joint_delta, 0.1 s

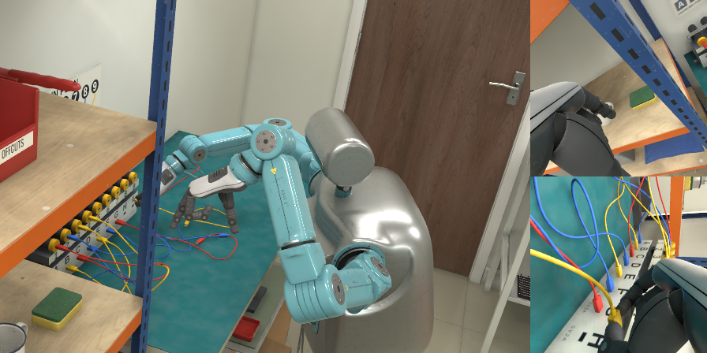R joints 95 74 -84 104 83 -34 -52, 625 -350 872, 62 -23 -75, 35 94 0, 5, tips 18 33 107, 18 59 108, 6 45 62. L joints 139 52 -63 95 90 -115 43, 475 299 1210, 0 0 -100, -100 0 0, 72, tips 15 12 123, 16 -105 124, 6 -44 74. Torso joints 168. Base. Camera 565 1471 1938, -14 -88 -46, -99 9 14

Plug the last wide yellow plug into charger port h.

R495499498499495506501495t500510495i502489494m500500500 L500500500500500500500501t500500500i500500500m500500500 B500500500
